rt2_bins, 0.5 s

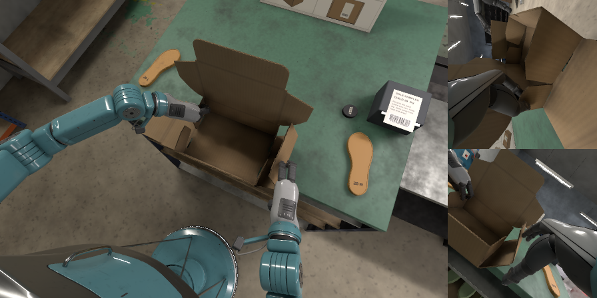R 450 -184 96, 44 19 -88, 88 11 46, 91, tips 15 -7 124, 20 100 125, 4 100 125. L 573 118 60, 63 2 -77, -8 100 -5, 0, tips 14 -40 124, 22 -51 126, 5 -52 125. Base. Camera 309 -160 707, 26 22 -94, 45 -89 -8

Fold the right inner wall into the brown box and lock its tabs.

0 127 177 128 131 124 104 12 128 128 128 128 128 128 128 128 128 128 128 128 128 128 128 255 128 128 128 128 128 128 128 128 128 128 128 128
